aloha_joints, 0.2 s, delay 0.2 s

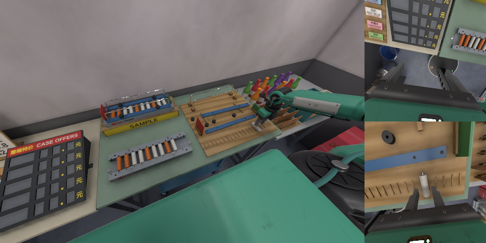R joints 66 97 -90 102 -92 66 5, 382 -641 899, 0 0 -100, -1 -100 0, 34. L joints 19 104 0 132 113 -95 41, 352 412 1173, 0 0 -100, 0 -100 0, 110. Torso joints 686. Base. Head -22 50. Camera 124 -29 1472, 60 -24 -77, -37 -93 0
[0.323, 1.818, -0.001, 2.302, 1.967, -1.650, 0.708, 1.00, 1.150, 1.700, -1.568, 1.776, -1.602, 1.152, 0.089, 0.31, 0.686, 0.000, 0.000, 0.000, -0.384, 0.871]

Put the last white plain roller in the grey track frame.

[0.323, 1.818, -0.001, 2.302, 1.967, -1.651, 0.708, 1.00, 1.150, 1.698, -1.567, 1.780, -1.605, 1.153, 0.096, 0.31, 0.686, 0.000, 0.000, 0.000, -0.383, 0.871]
